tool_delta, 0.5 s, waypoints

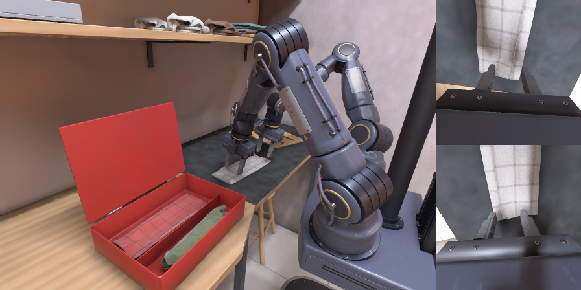R 209 423 973, -12 99 11, -74 -17 66, 44. L 69 421 815, -13 98 11, 74 17 -65, 48. Base. Camera 471, 1 38 93, 100 -2 0

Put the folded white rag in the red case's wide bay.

R496485526505500500500 L485512527495500501500 B500500500
